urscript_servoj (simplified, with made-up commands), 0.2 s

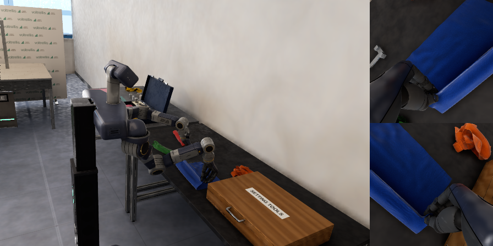R joints -37 49 51 83 -29 -102 -25, 515 -133 909, -39 0 -92, 91 17 -39, 0, tips 14 41 125, 21 52 126, 4 48 126, -13 47 121, -28 48 110. L joints 35 78 -92 83 72 -74 41, 516 123 910, -39 0 -92, -91 17 39, 0, tips 13 -39 125, 19 -50 125, 4 -48 126, -13 -47 121, -27 -49 109. Torso joints 597. Base. Camera -288 -1385 1799, 43 83 -35, 90 -43 8
right: servoj([-0.6530, 0.8522, 0.8883, 1.4566, -0.5087, -1.7861, -0.4353])
right: rq_move(255)
right: set_thumb([0.014, 0.041, 0.125])
right: set_index([0.021, 0.052, 0.126])
right: set_middle([0.004, 0.048, 0.126])
right: set_ring([-0.013, 0.047, 0.121])
right: set_little([-0.028, 0.048, 0.110])
left: servoj([0.6059, 1.3658, -1.5989, 1.4455, 1.2583, -1.2856, 0.7146])
left: rq_move(255)
left: set_thumb([0.013, -0.039, 0.125])
left: set_index([0.019, -0.050, 0.125])
left: set_middle([0.004, -0.048, 0.126])
left: set_ring([-0.013, -0.047, 0.121])
left: set_little([-0.027, -0.049, 0.109])
set_torso([0.597])
set_base([0.000, 0.000, 0.0000])

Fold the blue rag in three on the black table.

right: servoj([-0.5671, 0.9274, 0.8637, 1.2636, -0.5599, -1.7951, -0.4070])
right: set_thumb([0.018, 0.063, 0.115])
right: set_index([0.020, 0.037, 0.120])
right: set_middle([0.005, 0.041, 0.122])
right: set_ring([-0.013, 0.047, 0.122])
left: servoj([0.5244, 1.3531, -1.5710, 1.2587, 1.3561, -1.3379, 0.5964])
left: set_thumb([0.017, -0.063, 0.116])
left: set_index([0.019, -0.038, 0.121])
left: set_middle([0.005, -0.042, 0.123])
left: set_ring([-0.013, -0.048, 0.121])
set_base([0.000, 0.000, 0.0001])
